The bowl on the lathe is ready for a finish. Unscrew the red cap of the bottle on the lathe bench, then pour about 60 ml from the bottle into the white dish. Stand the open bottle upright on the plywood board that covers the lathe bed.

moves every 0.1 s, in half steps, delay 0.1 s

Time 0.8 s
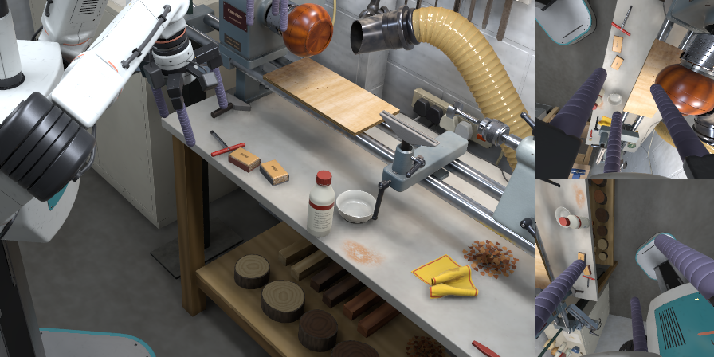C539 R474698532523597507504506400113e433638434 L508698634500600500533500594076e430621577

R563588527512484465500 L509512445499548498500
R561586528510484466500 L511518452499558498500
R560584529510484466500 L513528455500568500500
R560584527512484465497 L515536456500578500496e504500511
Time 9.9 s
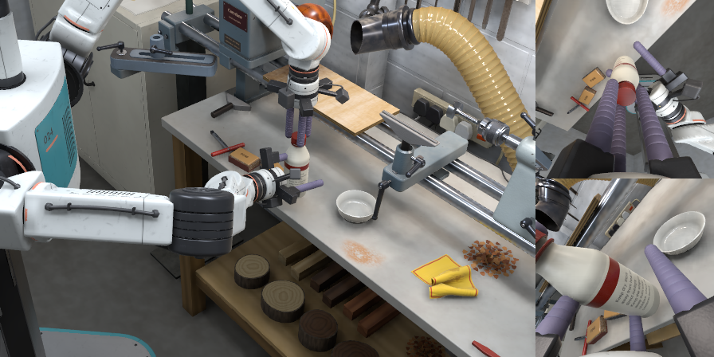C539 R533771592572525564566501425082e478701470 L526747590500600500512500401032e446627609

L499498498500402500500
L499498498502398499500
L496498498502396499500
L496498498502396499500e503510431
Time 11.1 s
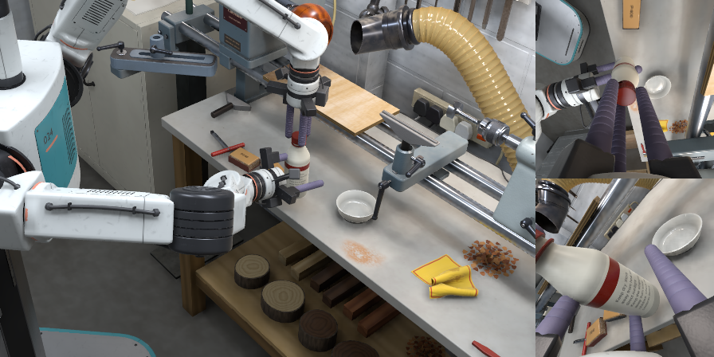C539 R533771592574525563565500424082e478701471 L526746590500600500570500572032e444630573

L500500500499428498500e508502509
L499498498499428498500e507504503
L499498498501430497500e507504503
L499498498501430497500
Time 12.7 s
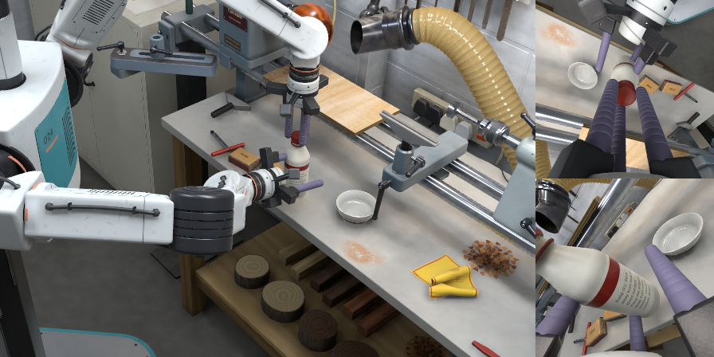C539 R533771592574525563565500424082e478701471 L526746590499600500401500515032e443630573

L497494499501430497500e504500507
L497494499499432498500e504502500
L497494499500432500500e507504500
L499494498500434500500e508504505
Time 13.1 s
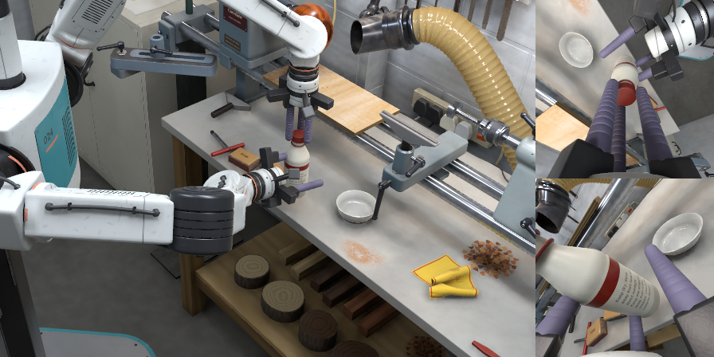C539 R533771592574525563565500424082e478701471 L526745590500600500407500462032e443629574

L499494498500440500500e507502508
L497496499500458500500
R497496499 L497498499500482500500
R497496499499500498500 L497498499
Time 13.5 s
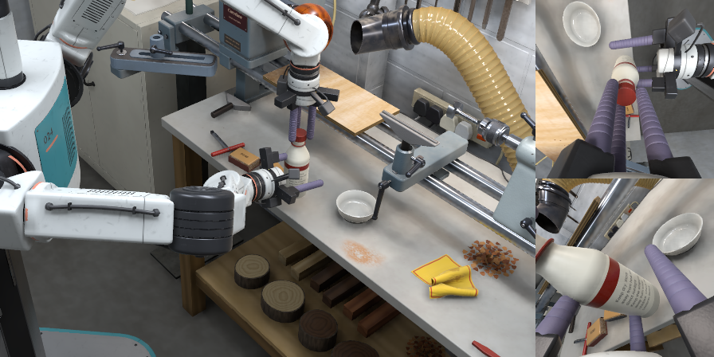C539 R533771592574524563565500424082e478701470 L526744590500600500432500427032e443629574

hold
hold
L497492499
L496484500
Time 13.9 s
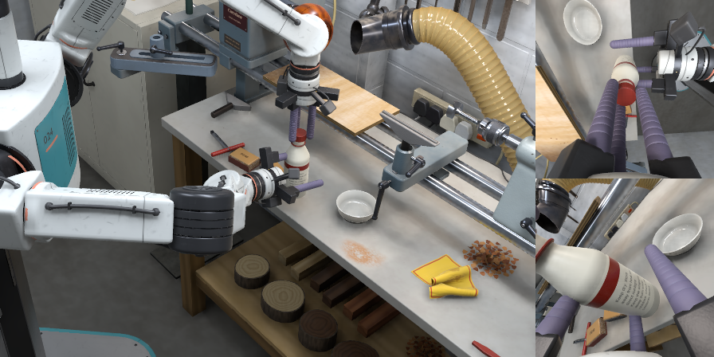C539 R533771592574525563565500424082e478700471 L526744590500600500433500426032e443629574

L487476510
L475472524
R498498501502500503500 L457478549
R499500503506500506500 L441490568
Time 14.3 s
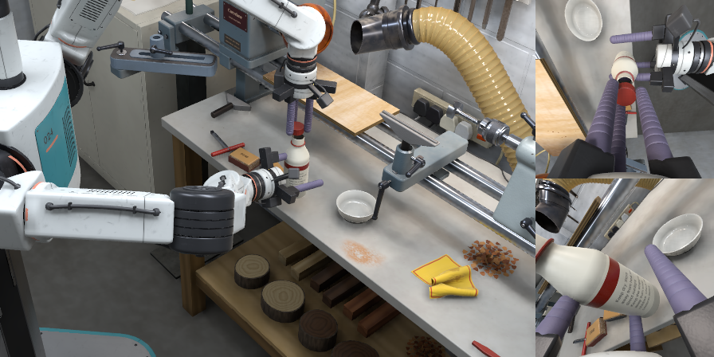C539 R533771592574524563565500424082e478700471 L525741592500600500433500426032e440627575

R502502503508500509500 L433506578
R503504505511500514500 L430520582
R507506508516500519500 L430536582
R508508509518498522500e498538480 L432548581e506498522
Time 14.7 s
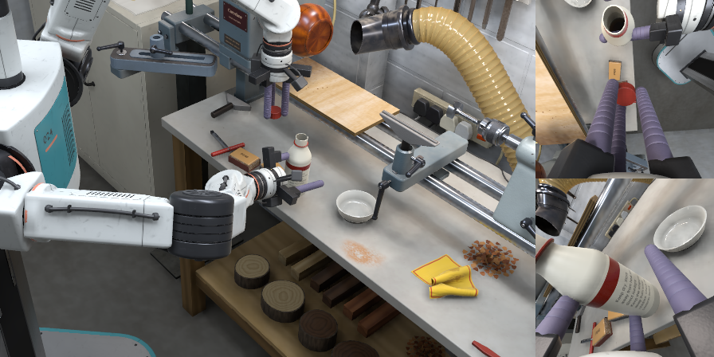C539 R534772593572526564565509424082e478703470 L510741609500600499433500426032e433621582

R506506510520498525500e496540481 L433552578e508498549
R506506510520500525500 L433554575
R507506512520500525500 L431554579
R507508512522498524500 L431554579
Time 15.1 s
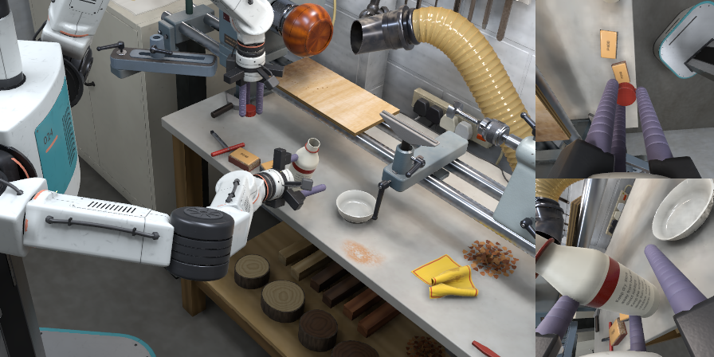C539 R536774595567529568562529427082e478710466 L498751625500600499433499426032e434620594

R506506510522498524500 L433554578
R506506510520500525500 L433554578
R506506510520500525500 L433554578
R507506512522498524500 L433554578
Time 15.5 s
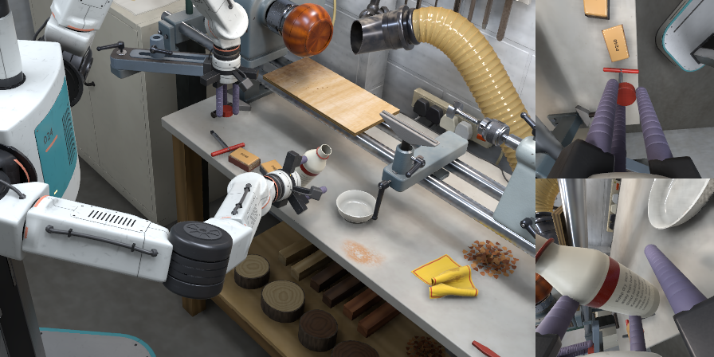C539 R538776599560531574553554434082e476718464 L481766645500600499432499426032e436622610

R506506510522498524500 L435554574
R506504510520500525500 L441554568
R506504510520500525500 L449554559
R507506512522500524500 L456556552
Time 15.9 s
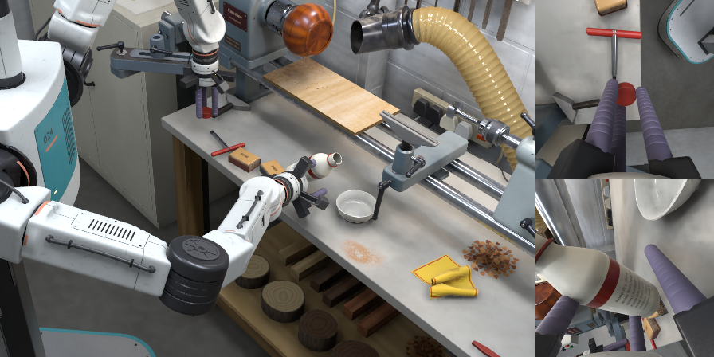C539 R540778601555530578543570443082e475726464 L469777659500600499432499426032e437627628

R507506512522498524500 L465552542
R506504510522498524500 L472548531
R506504510520500525500 L481538519
R505504509519500524500 L489528509
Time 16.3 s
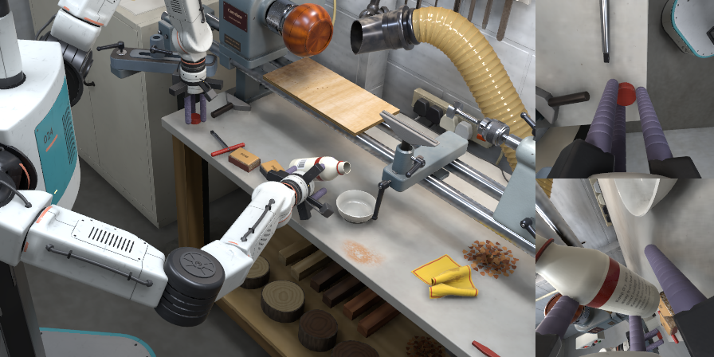C539 R542780605548527584526587458082e472736465 L459791671500600499433499426032e439635643

R505502509518500522500 L497518502
R504500507517500520500 L499510498502500499516
R500498504515500517500 L499502498
R497498502512500512500 L499496498
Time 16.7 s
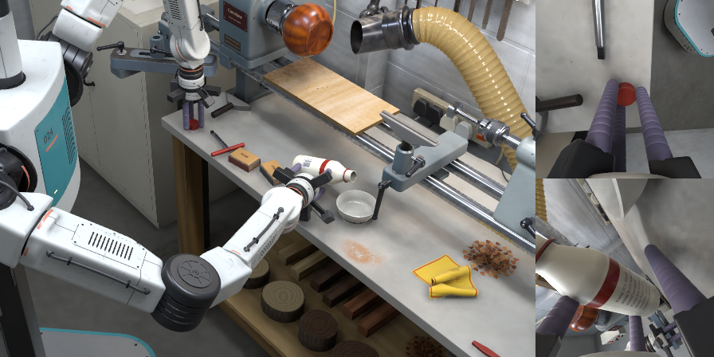C539 R544781607543523587509595470082e470742468 L458796672500600500433500426032e441638647

R498496501506500506500 L499484498
R497496499502500503500 L496470498
R496496498501500502500 L495450496
L492430491500498500509e466454460
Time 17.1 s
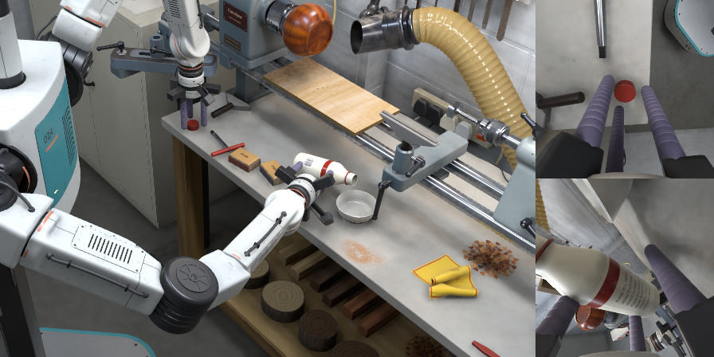C539 R544781608542521588503597475082e469744469 L458793672500600500433500426048e439636645

L479418477e454446446
L470414466500500500509e450444432
L465418458e449448423
L463424457498500501504e454454416
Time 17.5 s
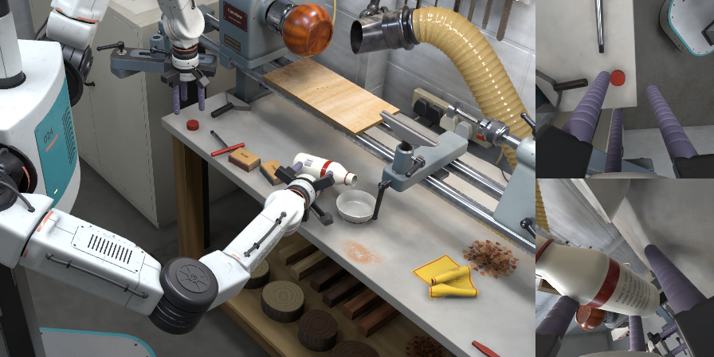C539 R544781608542521588503597476082e469744468 L455777668500600501433501426066e429624633

L469442465e475470424
L481464476e495484445
L491484489e504496472
Le507500491
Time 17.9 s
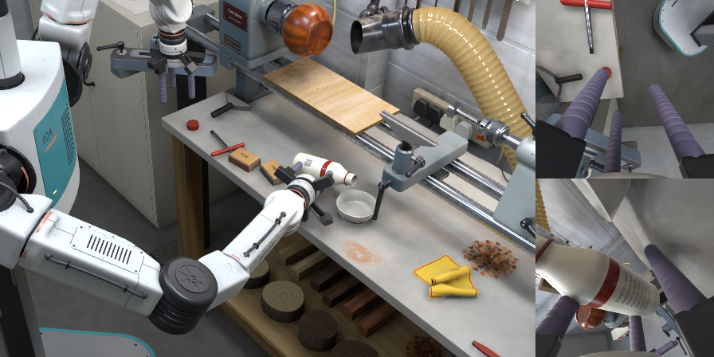C539 R544781607542521588503597476082e469744469 L449764661500600500433500426070e421617617

L497498499
hold
hold
hold
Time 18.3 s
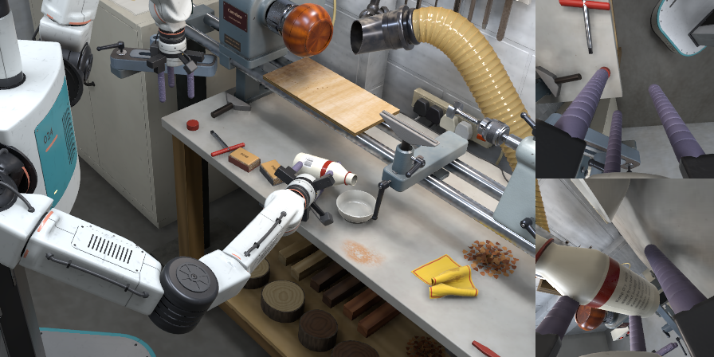C539 R544781608542521588503597475082e469744469 L449764661500600500433500426070e421617616

hold
R498498497 L499498498
hold
hold
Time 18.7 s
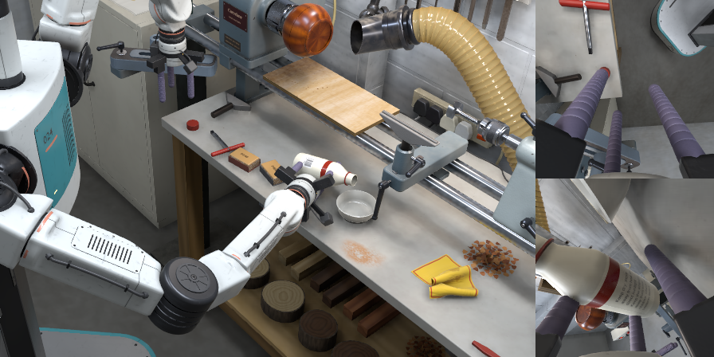C539 R544781608542521588503597475082e469744468 L449764661500600500433500426070e421617616

R496496498 L498496497
hold
hold
hold
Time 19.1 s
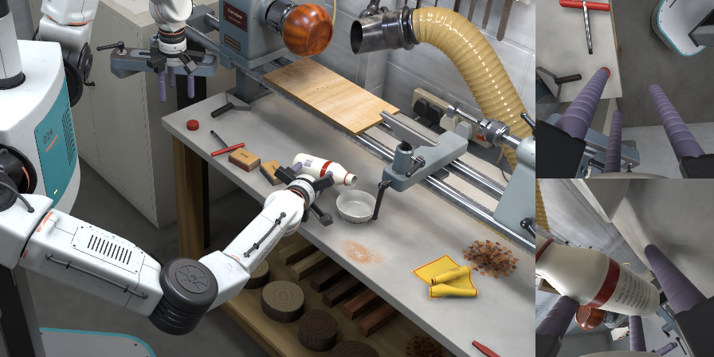C539 R543781607542521588503597475082e469744468 L449763660500600500433500426070e421616615

R499496498
hold
hold
hold
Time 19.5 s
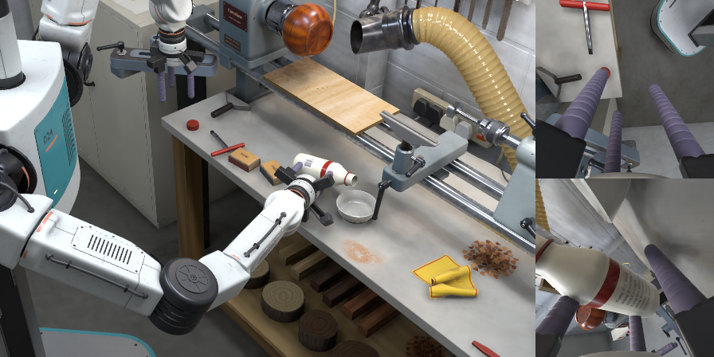C539 R544781607542521588503597475082e469744468 L449763660500600500433500426070e421616615

hold
hold
hold
hold
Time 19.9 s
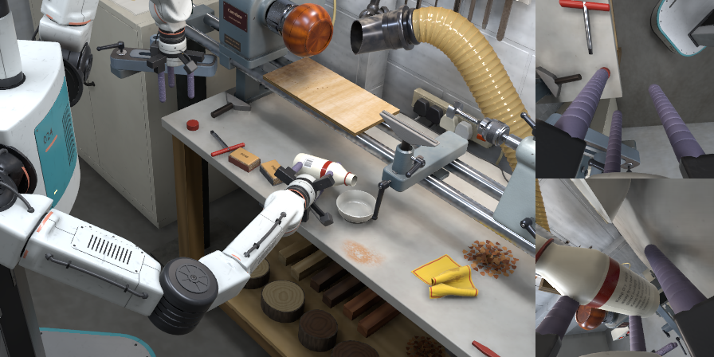C539 R544781607542521588503597475082e469744468 L449763660500600500433500426070e421616615

R497496499502500503500
R497496499506500506500
R496496498507500508500
R496498498507500508500
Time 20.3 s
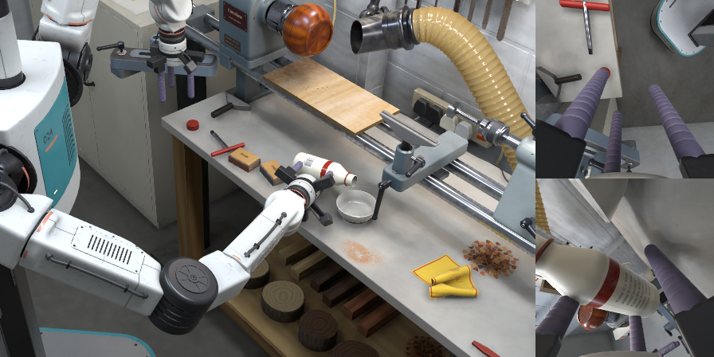C539 R544781608541520589501597477082e469745468 L449763660500600500433500426070e421616615

R497496499507500508500
R497496499507500508500
R497498499507500508500
R497498499507500508500
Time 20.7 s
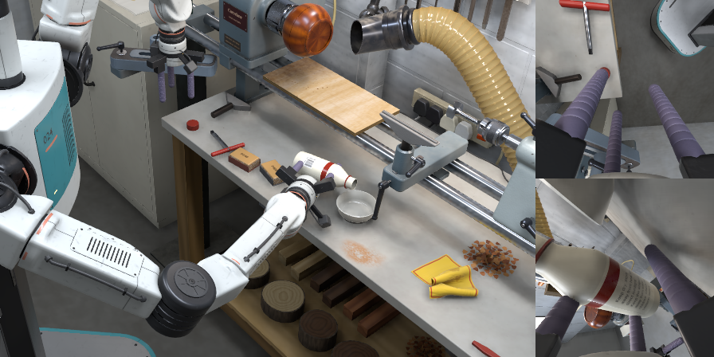C539 R543781608540518590495598482082e468746469 L449763660500600500433500426070e421616615

R496498498508500509500
R496498498506500510500
R499498498505500509500
R499498498506500506500
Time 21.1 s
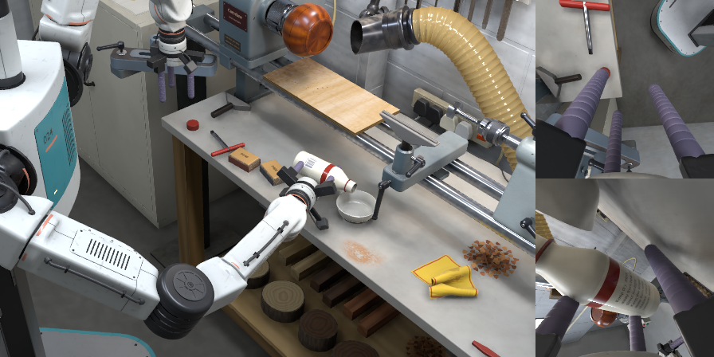C539 R543782608539517591488598487082e467748469 L449763660500600500433500426070e421616615

hold
hold
hold
R497498499500500500500
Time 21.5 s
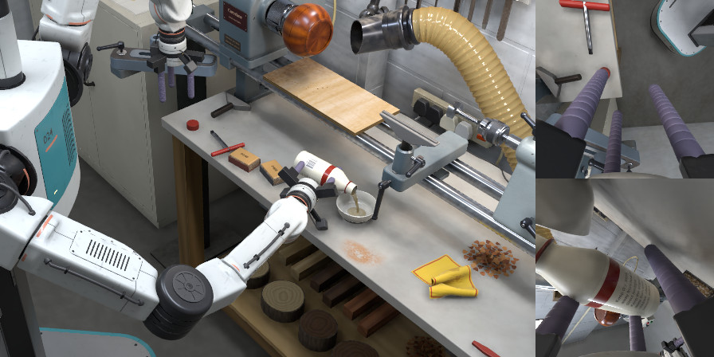C539 R543782608538515591485598490082e467749469 L449763660500600500433500426070e421616615

hold
hold
hold
R498496497501500502500
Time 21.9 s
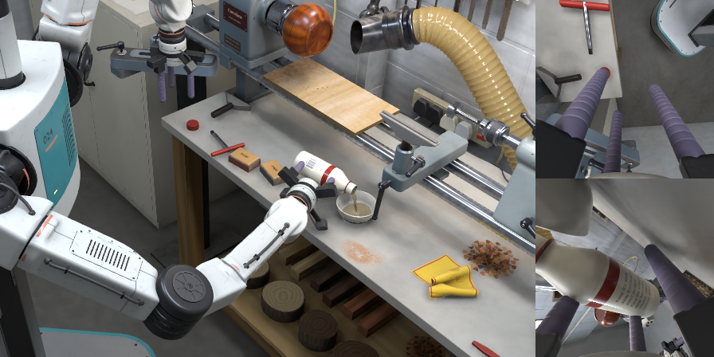C539 R543782608538515591485598490082e467749469 L449764660500600500433500426070e421616615

R498494497502500503500
R497494499502500503500
R497494499504500502500
hold
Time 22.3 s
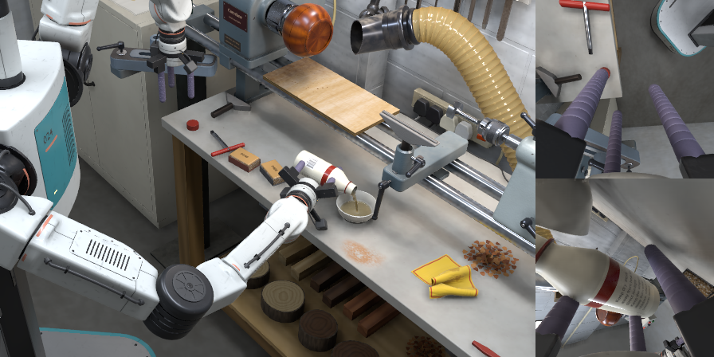C539 R543782608538515591483598491081e467749469 L449763660500600500433500426070e421616615

hold
hold
hold
hold
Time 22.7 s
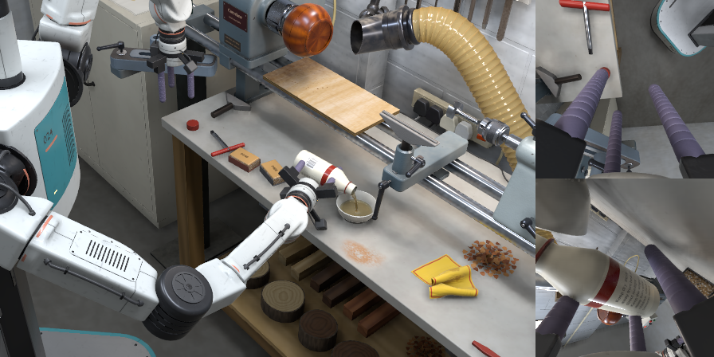C539 R543781608538514591482598492081e466749469 L449763660500600500433500426070e421616615

hold
hold
hold
hold
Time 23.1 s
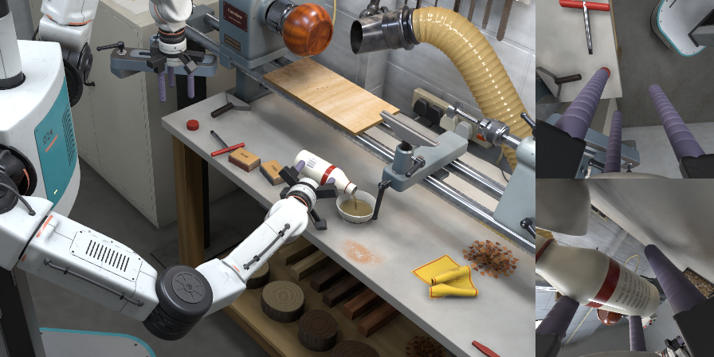C539 R543781608538514591482598492081e466749469 L449763660500600500433500426070e421616615

hold
hold
hold
hold
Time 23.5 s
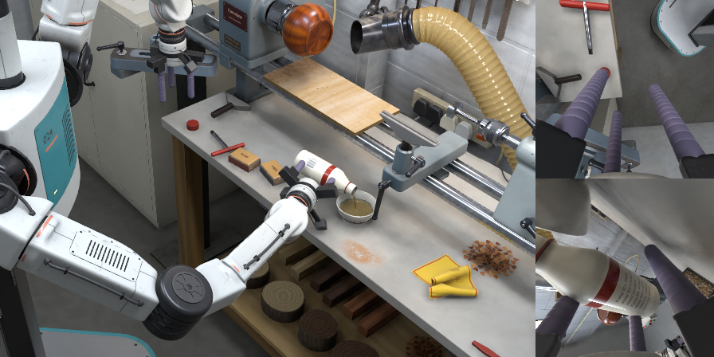C539 R543781608538514591482598492081e466749469 L449763660500600500433500426070e421616615

hold
hold
hold
hold
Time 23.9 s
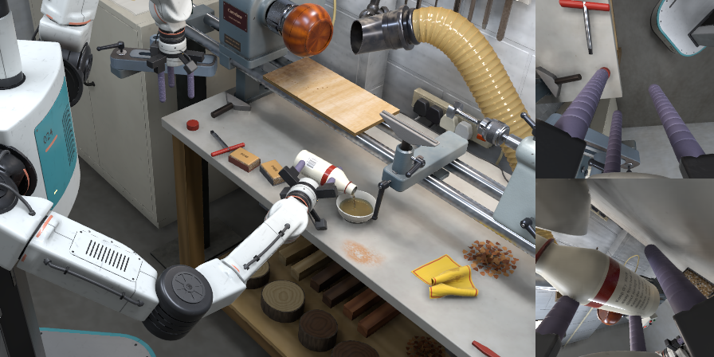C539 R543781608538514591482598492081e466749469 L449763660500600500433500426070e421616615

hold
hold
hold
hold
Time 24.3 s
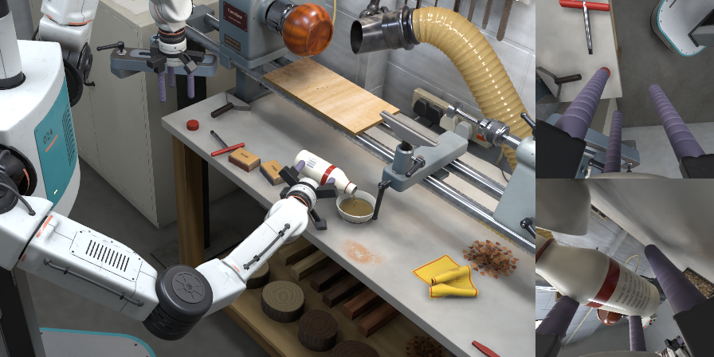C539 R543781608538514591482598492081e466749469 L449763660500600500433500426070e421616615

hold
hold
hold
R499496498499500498500
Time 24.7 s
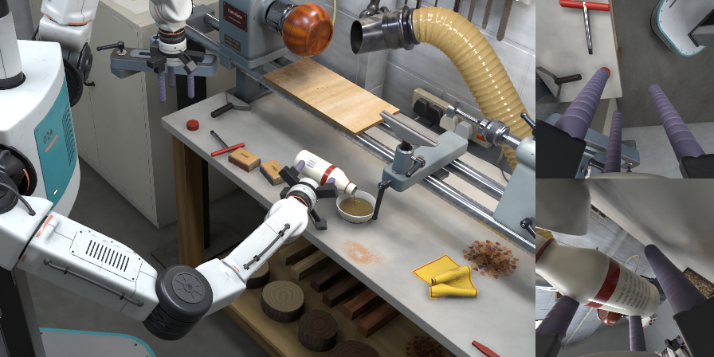C539 R543781608538514591482598492081e466749469 L449763660500600500433500426070e421616615

R499496498493500492500
R496498498489500486500
R496498498487500482500
R498496497485500479500
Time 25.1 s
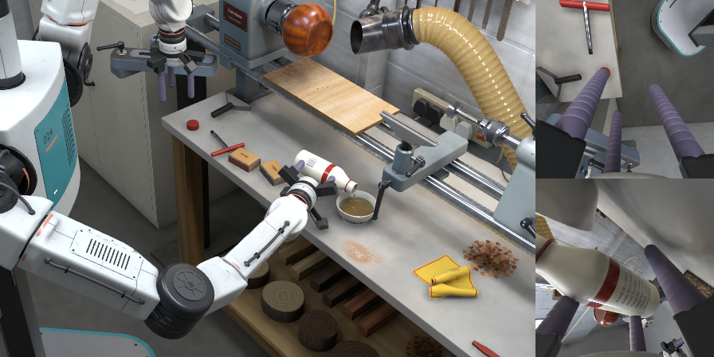C539 R543781608538516591486598489081e467748469 L449763660500600500433500426070e421616615

R501494497481500476500
R501494497480500475500
R494488501479500473500
R488480503476500472500
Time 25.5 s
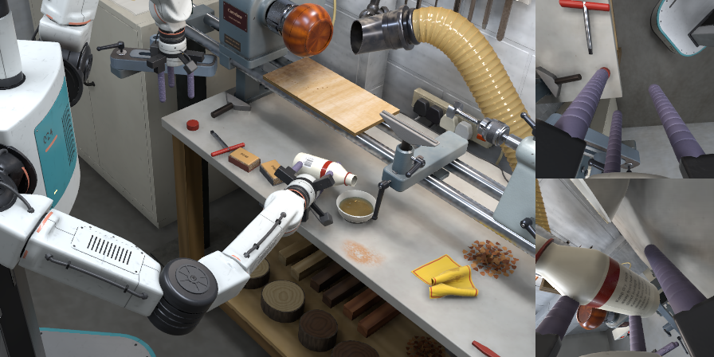C539 R544781607542521589502597476081e469744468 L449763660500600500433500426070e421616615

R484470508474500469500
R478464511473500467500
R477460512472502465500e523428514
R478460511472502465500e521426523
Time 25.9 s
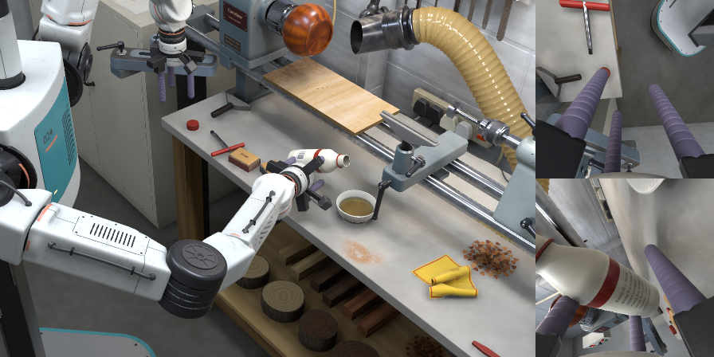C539 R541777609547526584524588459081e474731469 L449763660500600500433500426070e421616615

R478460511473500467500e518420526
R482454509472500465500e516410535
R491446501472502465500e511398533
R500438493472502465500
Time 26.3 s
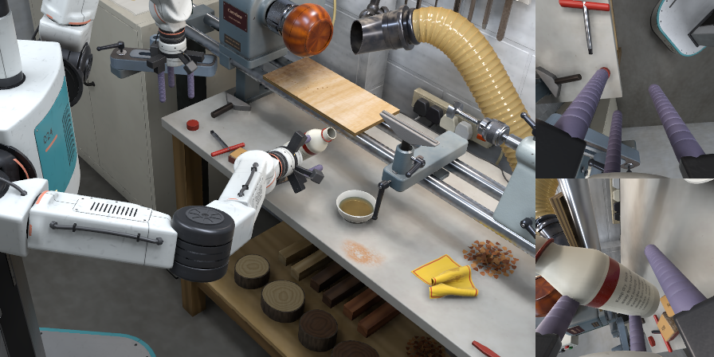C539 R537767612556530577547565440081e478713473 L449764660500600500433500426070e421616615

R508430486472500465500
R514424480473500467500
R514420480473502467500
R515420482472502465500e478406525
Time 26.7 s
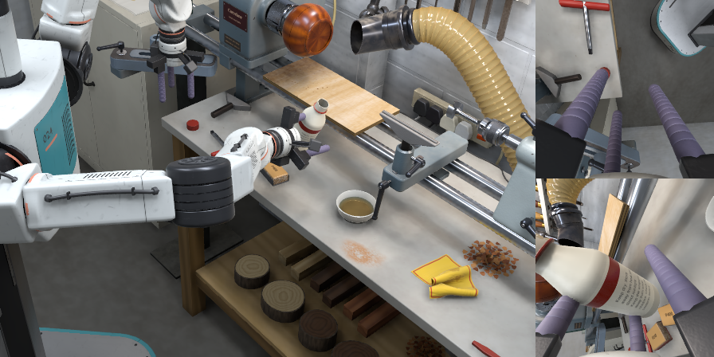C539 R538752609565529570560537429081e478689479 L449764660500600500433500426070e421616616

R518424487473502467500e476422526
R523430496478502471500e475432532
R532444518486500480500
R542458542491500489500
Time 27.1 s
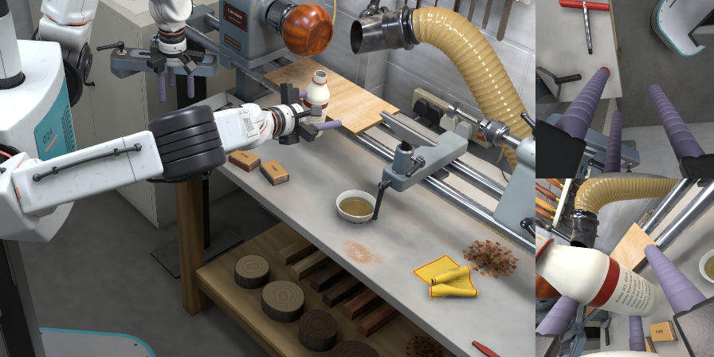C539 R543736607572526564565506424081e472670484 L449763660500600500433500426070e421616615

R551470558
R554480563
R555494560
R553506552
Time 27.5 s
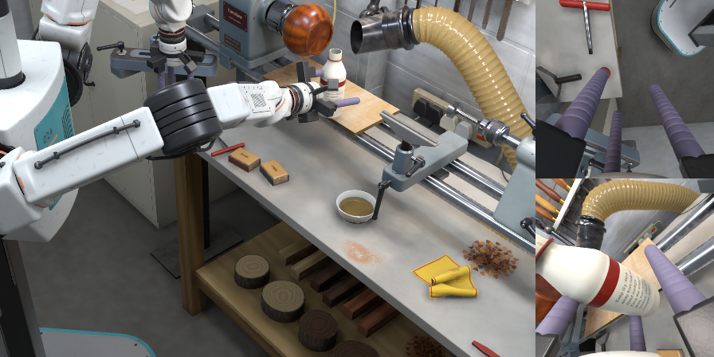C539 R553730617574525563565500424081e470670498 L449764660500600500433500426070e421616615

R545512543502500499500
R536518532
R522522517
R509520507
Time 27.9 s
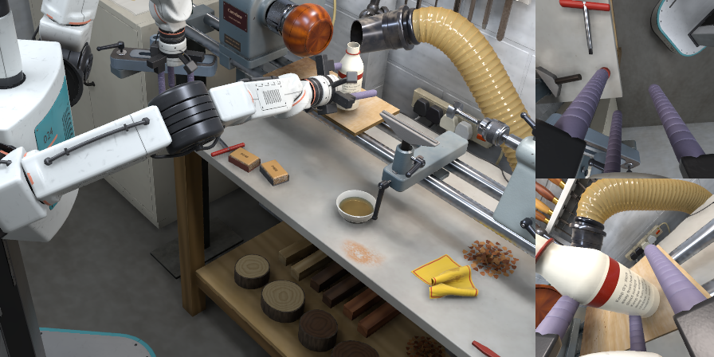C539 R565732629574525563565500424081e470680511 L449764660500600500433500426070e421616615

R501514502
R499508498
R498504497
hold
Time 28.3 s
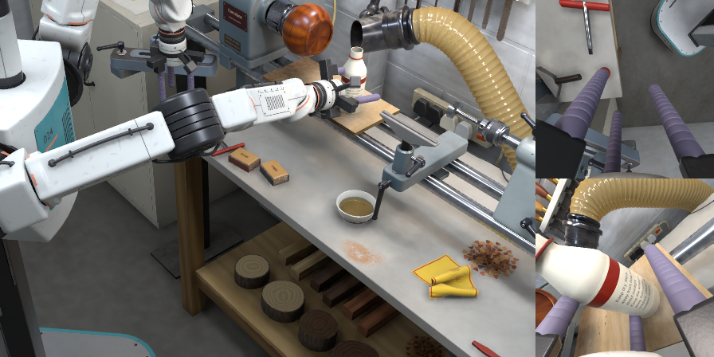C539 R567736631574524563565500424081e470684513 L449763660500600500433500426070e421616615

hold
R498498497500500500510
R498498497500500500508
hold
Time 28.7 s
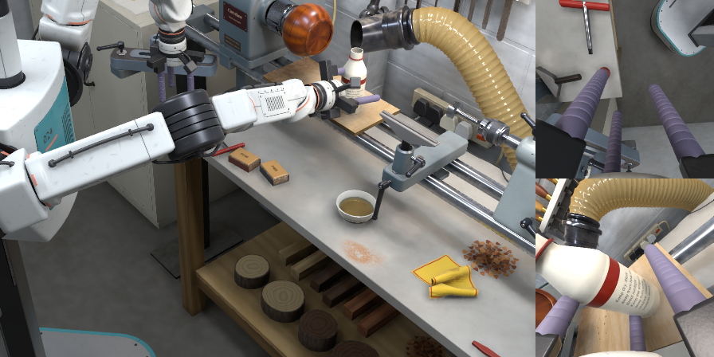C539 R567736631574524563565500424081e470684513 L449763660500600500433500426070e421616615

hold
R496496498
R495494496
R492490495500500500509
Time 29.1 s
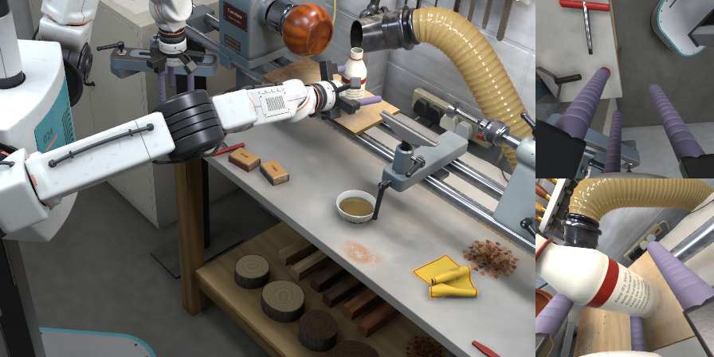C539 R567736630574525563565500424091e470684513 L449764660500600500433500426070e421616615

R490486492
R482484485500500500515e505490481
R471486475e508484470
R461488465e505472462
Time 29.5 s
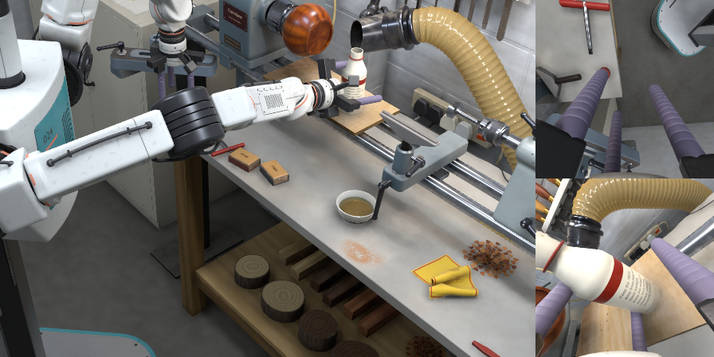C539 R566734629574525563565500424103e471681510 L449764660500600500433500426070e421616615

R451488457
R442488451
R436490448
R434490444
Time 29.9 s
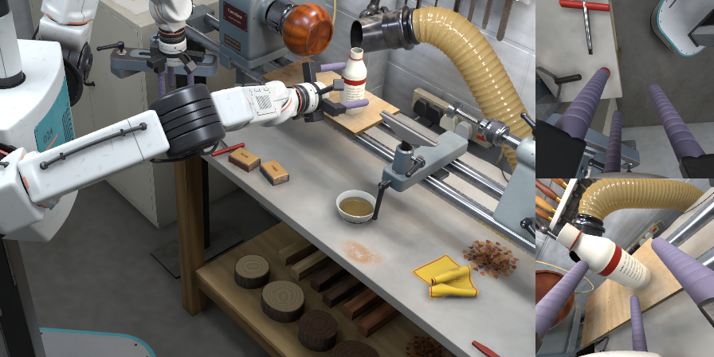C539 R556732621574525563565500424104e471673499 L449763660500600500433500426070e421616615

R433490442
R442492451
R461494465
R478496478
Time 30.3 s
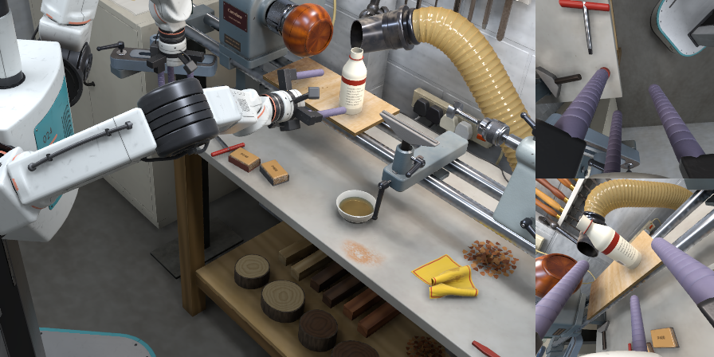C539 R542730610574524563565500424104e469663488 L449763660500600500433500426070e421616615

R490498492
hold
R497498499
hold
